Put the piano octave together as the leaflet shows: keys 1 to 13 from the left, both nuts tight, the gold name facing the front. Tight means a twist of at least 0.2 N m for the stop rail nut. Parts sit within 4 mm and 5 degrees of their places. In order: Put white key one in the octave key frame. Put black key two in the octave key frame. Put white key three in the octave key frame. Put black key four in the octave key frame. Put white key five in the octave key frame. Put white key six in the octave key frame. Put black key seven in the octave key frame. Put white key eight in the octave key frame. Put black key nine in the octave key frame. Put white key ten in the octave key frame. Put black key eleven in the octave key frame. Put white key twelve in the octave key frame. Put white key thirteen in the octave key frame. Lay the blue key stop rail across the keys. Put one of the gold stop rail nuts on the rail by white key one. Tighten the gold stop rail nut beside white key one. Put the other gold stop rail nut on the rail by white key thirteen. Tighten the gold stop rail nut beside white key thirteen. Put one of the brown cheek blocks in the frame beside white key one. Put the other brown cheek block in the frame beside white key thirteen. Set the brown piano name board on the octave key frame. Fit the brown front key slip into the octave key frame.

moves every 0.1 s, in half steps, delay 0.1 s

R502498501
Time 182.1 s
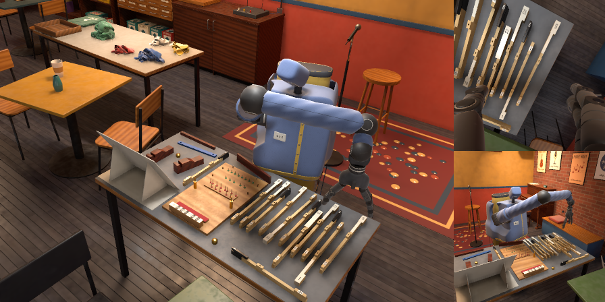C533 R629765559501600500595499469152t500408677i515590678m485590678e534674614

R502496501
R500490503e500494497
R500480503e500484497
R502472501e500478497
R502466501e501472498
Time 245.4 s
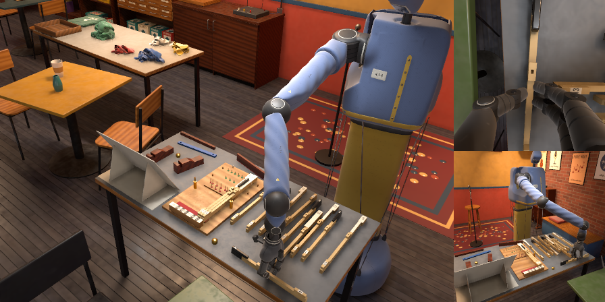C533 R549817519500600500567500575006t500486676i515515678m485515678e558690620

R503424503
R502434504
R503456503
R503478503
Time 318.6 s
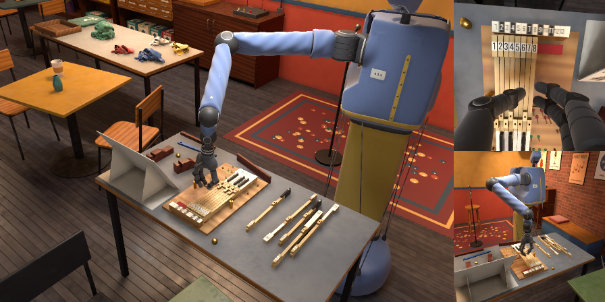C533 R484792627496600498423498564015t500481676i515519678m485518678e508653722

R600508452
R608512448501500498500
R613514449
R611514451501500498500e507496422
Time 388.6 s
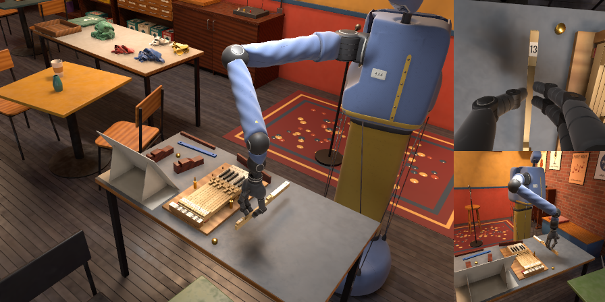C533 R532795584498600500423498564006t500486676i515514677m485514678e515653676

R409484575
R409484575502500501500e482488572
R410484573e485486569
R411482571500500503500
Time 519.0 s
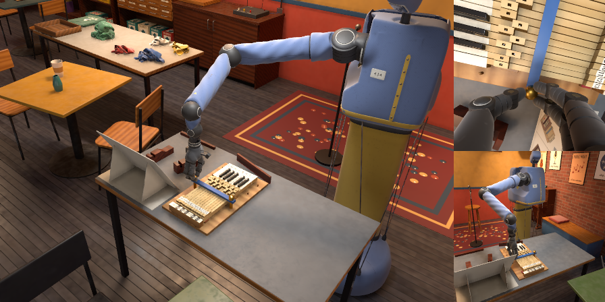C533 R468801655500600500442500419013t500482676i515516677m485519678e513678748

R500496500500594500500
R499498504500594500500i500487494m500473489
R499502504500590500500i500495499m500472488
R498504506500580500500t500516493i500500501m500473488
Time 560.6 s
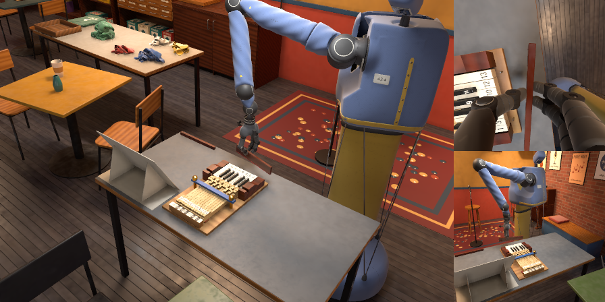C533 R535797706500600501579500561006t500486676i515514678m485514677e519617761

R446482437498490499500
R432478423500488500500
R426476415500488500500e483534483
R424476413500488497500
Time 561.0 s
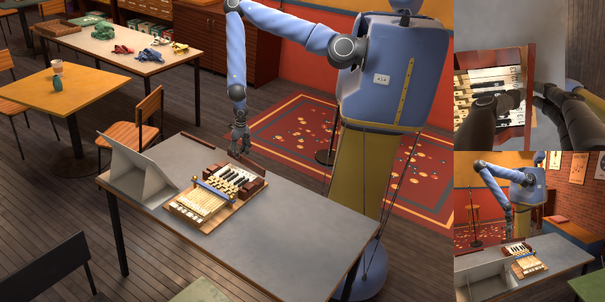C533 R522793692501600500574499567006t500486676i515514678m485514677e517620759

R426476415500488497500
R427474416500488500500
R430476418499488502500
R444486433499492502500
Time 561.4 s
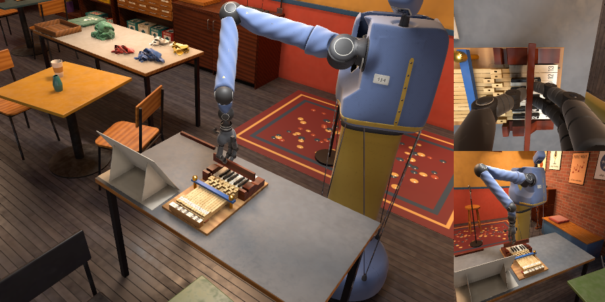C533 R507789675503600500569498573006t500486676i515514678m485514677e513627753

R460498455500494500500
R480512477
R494520492
R500512500
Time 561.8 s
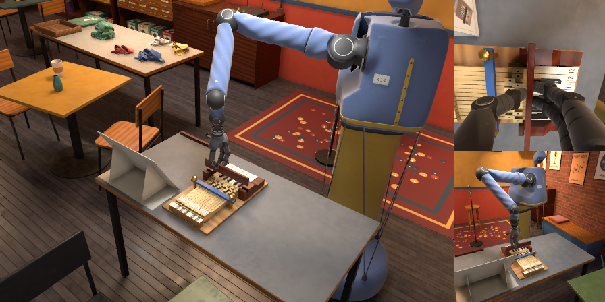C533 R497790664504600500565497576006t500486676i515514678m485514677e509634747

hold
R504496501
hold
hold
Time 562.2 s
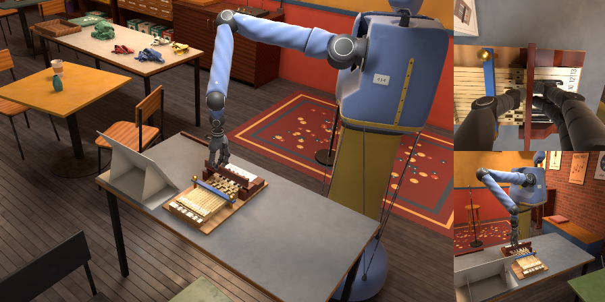C533 R497791664503600500565498576006t500486676i515514678m485514677e509635746

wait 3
R503502500499498502500
R504508498
R504514501
R502516501
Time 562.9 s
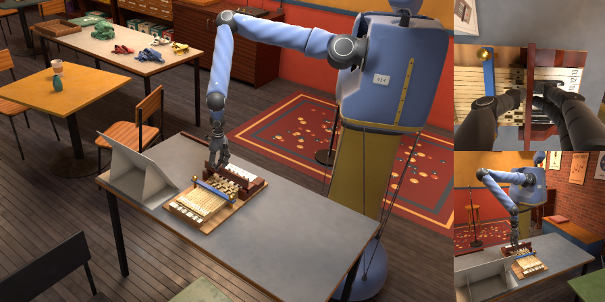C533 R497793663502600500564499576006t500486676i515514678m485514677e509636746

R502514501
R504514501
R504516501
R502516501
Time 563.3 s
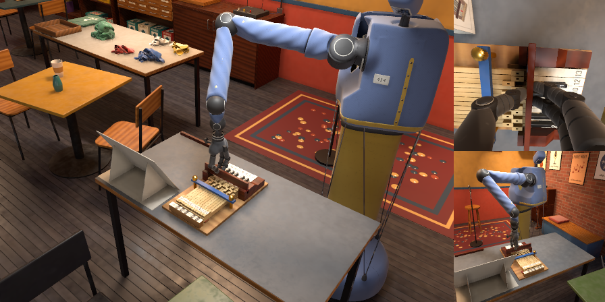C533 R497797663502600500564499576006t500486676i515514678m485514677e508638744

R502514501
R503510500
hold
hold
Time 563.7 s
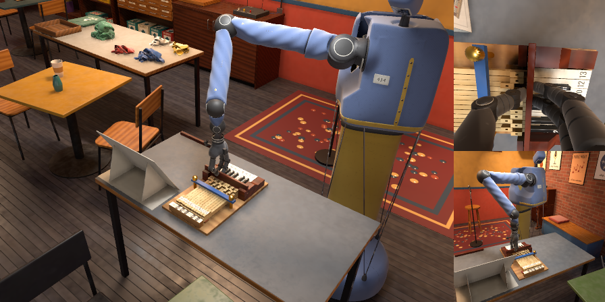C533 R497800663502600500564499576006t500486676i515513677m485514677e507640743

R503504503500500500500t500516493i500486495m500486495
Rt500505498i500495498m500495498
Rt500499500i500501500m500501500
Rt500498500i500502500m500502500
Rt500497500i500503500m500503500
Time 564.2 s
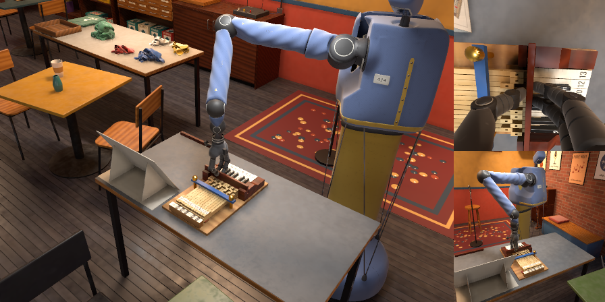C533 R497800663502600500564499576008t500484676i515514678m485515677e507640743

Ri500503500m500503500
hold
Rt500499500i500502500
R503496500t500498500i500502500m500501500
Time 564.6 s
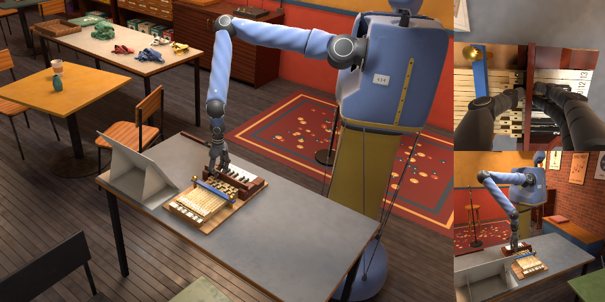C533 R497801664502600500564498576014t500481676i515518678m485518678e507640743

Rm500501500
hold
Rm500501500
hold
R503494503t500495500i500505500m500505500
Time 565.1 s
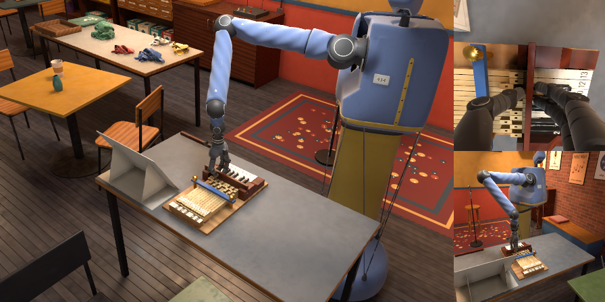C533 R497801663502600500564499576018t500479676i515520678m485519678e507640743

R503482503
R502466504e505494512
R498452514
R492446530499500502500
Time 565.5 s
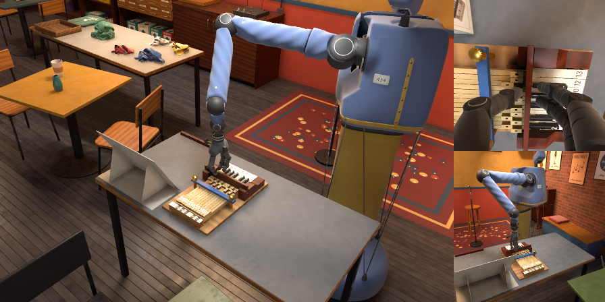C533 R497796664502600500564499576027t500475676i515524678m485524678e508638745

R480464562497500503500
R469490587496500505500
R465506605493498505500
R463510613492498506500e530454542
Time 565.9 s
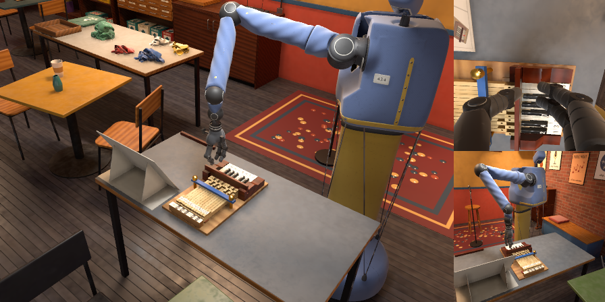C533 R492790676500600498564501576027t500474676i515524678m485524678e513627753

R459510618492500506500e530460542
R460510616492500506500e526468534
R461510615492500506500e522474527
R461510615493500508500e519482524
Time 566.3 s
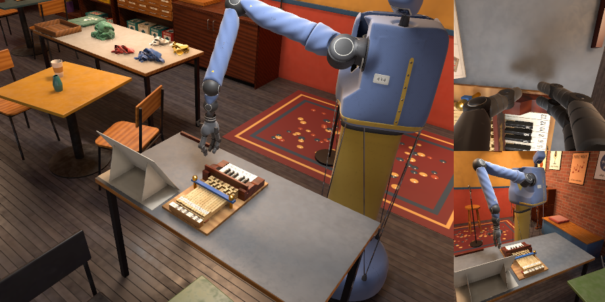C533 R482794704495600492563509577027t500474676i515524678m485524678e520617762

R460510616493500508500e516490522
R460512616492500506500e511498518
R460512616492500506500e508506518
R461512615493498508500e506514518
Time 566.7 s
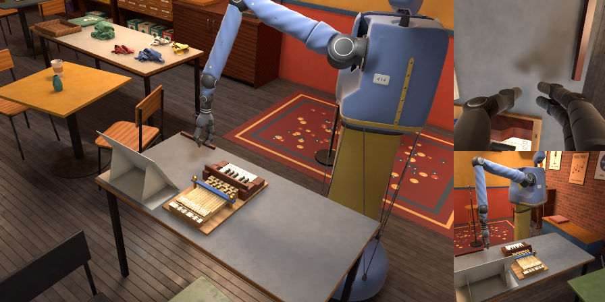C533 R473797730491599487563516576027t500474676i515524678m485524678e524613767

R460512613493498508500e503522515
R459510615493500508500e500530516
R460510613493500508500e498536517
R461510612493500508500e497542516
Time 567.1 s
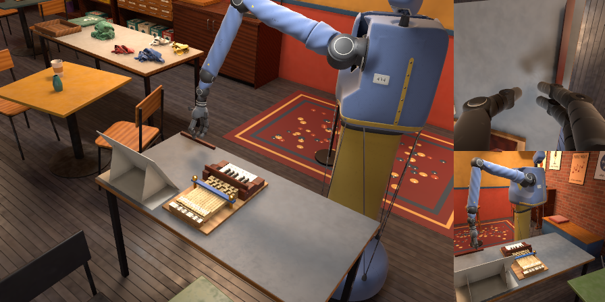C533 R463800756486597482561523576028t500474676i515524678m485524678e526615772

R465512605495500506500e497548516
R468510592496500505500e497554519
R478504565498500506500
R487500539499500504500
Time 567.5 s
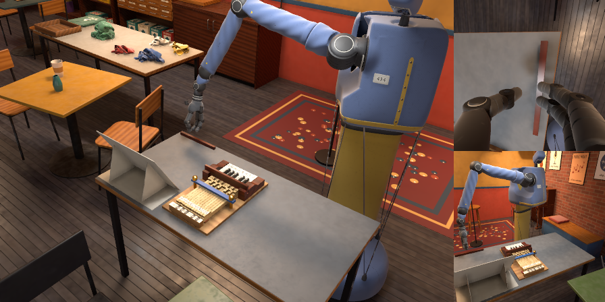C533 R456803778483596477560528575028t500474676i515524678m485524678e527623777

R496498517
hold
hold
hold
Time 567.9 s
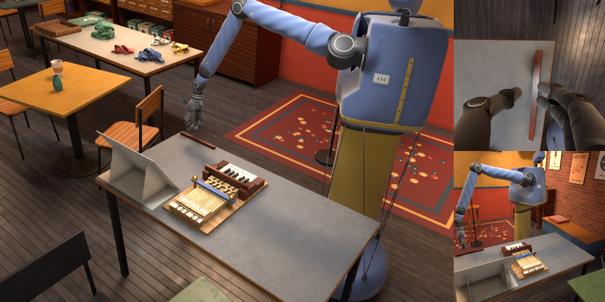C533 R454803782482596477559529575028t500474676i515524678m485524678e528625778

hold
R501496496
hold
R501496496
hold
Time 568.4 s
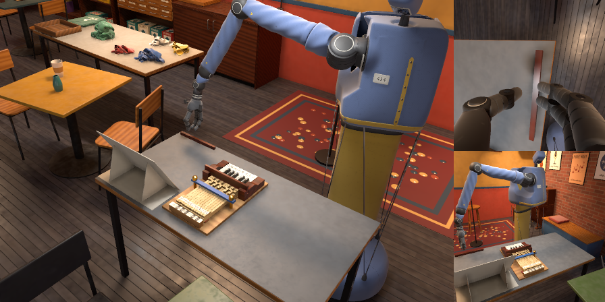C533 R454803781482596477559529575028t500474676i515524678m485524678e527625778

hold
hold
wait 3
R508502494
R518506489
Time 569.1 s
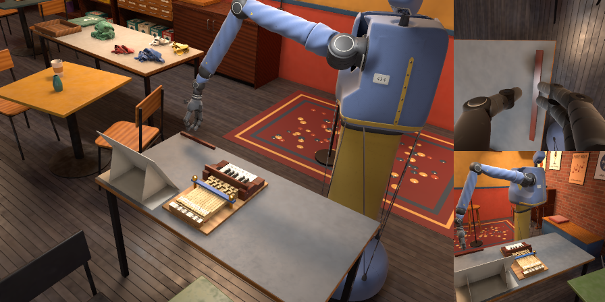C533 R454803781482596477559529575028t500474676i515524678m485524678e527625778

R527514481
R531520479500502500500
R527522481
R516522488
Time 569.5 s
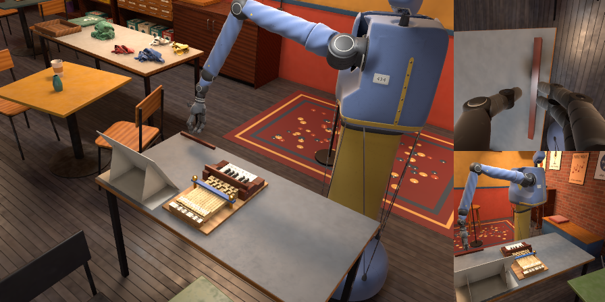C533 R460808778482596477560529575028t500474676i515524678m485524678e527625778

R509522492
R507524495
R503524497
R503522500
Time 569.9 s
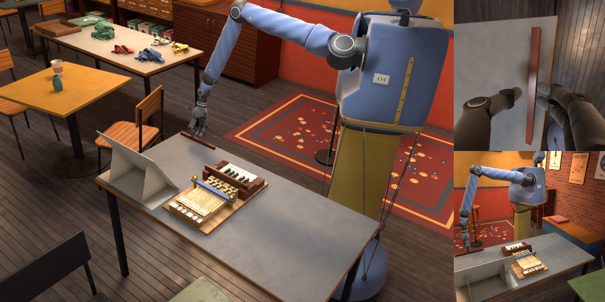C533 R461814776482596477560529574028t500474676i515524678m485524678e525630777

R503518497e493536499
R503514497e496532502
R501506498
Rt500500501
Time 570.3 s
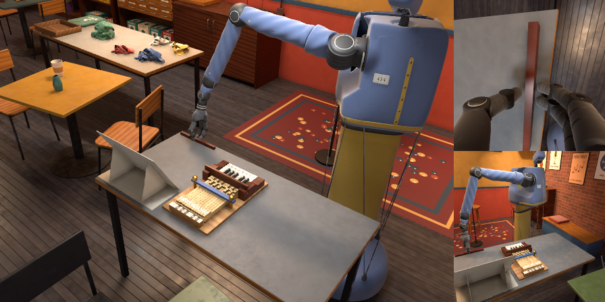C533 R461818776482596477560529575027t500474676i515523677m485524677e525634777

R501500498m500501501
Ri500502501m500502501
hold
R500502497i500503502e510522519
R500504497m500503502e523528538
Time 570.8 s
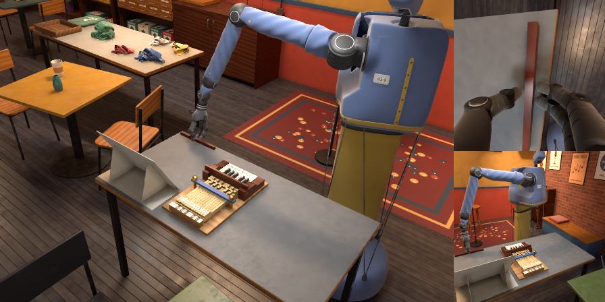C533 R461818776482596477560529575026t500474677i515523677m485523677e524635777

R501504498i500504502e515526526
Ri500505502m500504502e502522507
hold
Ri500506502m500505502
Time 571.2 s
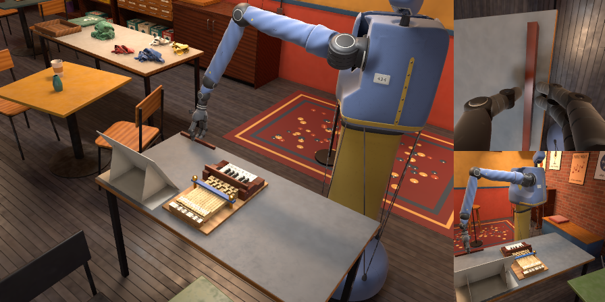C533 R461818777482596477560529575025t500474677i515522677m485522677e528636783

hold
R500502497i500507502m500506502
R500500497t500505500i500500502m500499502
R501500498t500506500i500497501m500497501
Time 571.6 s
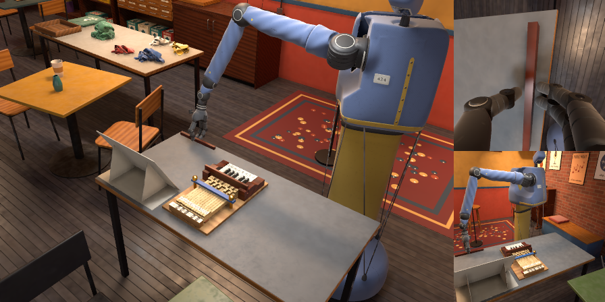C533 R461818776482596478560529575026t500475677i515523678m485523678e528636783

Rt500506499i500496500m500495500
Rt500506500i500495500m500494500
Rt500500499i500495500m500495500
Rt500501500i500501500m500499500
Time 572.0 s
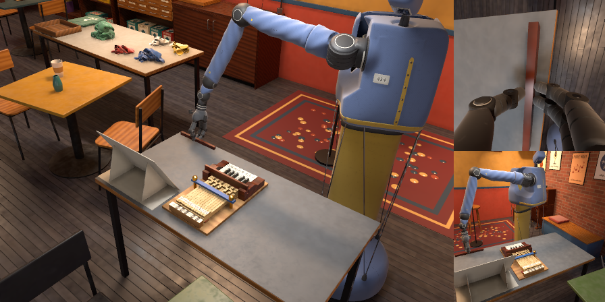C533 R461818777482596477560529575015t500481677i515518678m485518678e529636783

Rt500506498i500498499m500497499
Rt500511496i500496498m500495498
R503498497t500512495i500493497m500492497
Ri500492497
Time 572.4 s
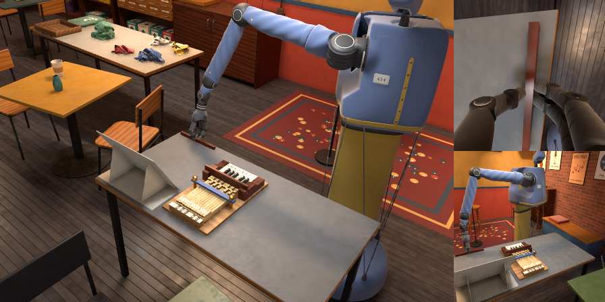C533 R461818776482596477560529575013t500482676i515518678m485517678e529636783

Rt500511496i500491497m500491496
Rt500510497
Rm500491497
R501494498
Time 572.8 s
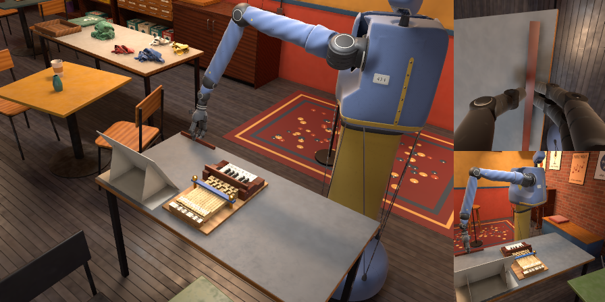C533 R461818776482596477560529575011t500483676i515517677m485517678e529636783

R501484498
R503468497
R503444497
R503430500
